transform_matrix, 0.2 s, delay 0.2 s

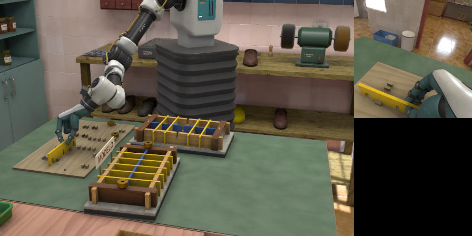R 348 -696 50, 34 -28 -90, -63 -77 0, 0, tips 15 38 123, 23 54 125, 8 54 125, -9 38 59, -21 40 53. Base. Camera 1788 -937 640, -86 39 -34, 42 91 0
matrix: 0.694 -0.635 0.339 0.348 -0.571 -0.773 -0.277 -0.696 0.438 -0.001 -0.899 0.050; gripper: 0.000; thumb: 0.015 0.038 0.123; index: 0.023 0.054 0.125; middle: 0.008 0.054 0.125; ring: -0.009 0.038 0.059; little: -0.021 0.040 0.053
base: 0.000 0.000 0.000

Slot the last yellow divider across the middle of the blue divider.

matrix: 0.694 -0.635 0.340 0.354 -0.571 -0.773 -0.276 -0.690 0.438 -0.002 -0.899 0.106; thumb: 0.018 0.061 0.114; index: 0.021 0.043 0.121; middle: 0.005 0.043 0.119; ring: -0.010 0.038 0.058
